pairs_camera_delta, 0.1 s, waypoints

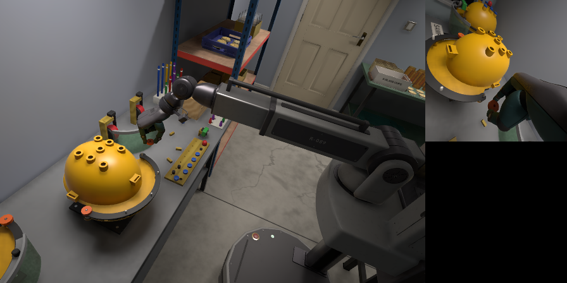R -217 -3 815, -15 73 66, -96 5 -27, 3, tips 15 30 122, 15 64 123, 7 33 70, -8 29 64, -17 31 57. Base. Camera 782, 18 -74 -65

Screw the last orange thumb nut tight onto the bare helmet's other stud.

position x=-21 y=+25 z=-11 rotation rx=+0.5 ry=-3.1 rz=-2.6 grip=-3 thumb thumb_x=+1 thumb_y=+11 thumb_z=-3 index index_x=+1 index_y=-10 index_z=-2 middle middle_x=+0 middle_y=+0 middle_z=+0 ring ring_x=+0 ring_y=+0 ring_z=-1 little little_x=+1 little_y=-1 little_z=+2 | base forward=+0 left=+0 turn_left=+0.0
